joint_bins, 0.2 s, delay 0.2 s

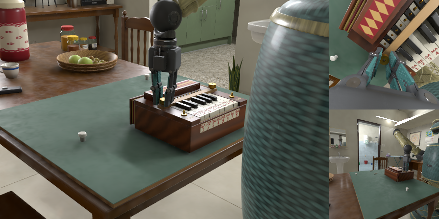R joints 137 29 48 128 118 57 142, 542 -63 142, 0 0 -100, -92 -39 0, 21. Torso joints 506. Base. Camera -169 682 508, 64 -68 -36, -72 -70 3

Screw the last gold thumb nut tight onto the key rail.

128 128 128 128 128 128 127 70 128 128 128 128
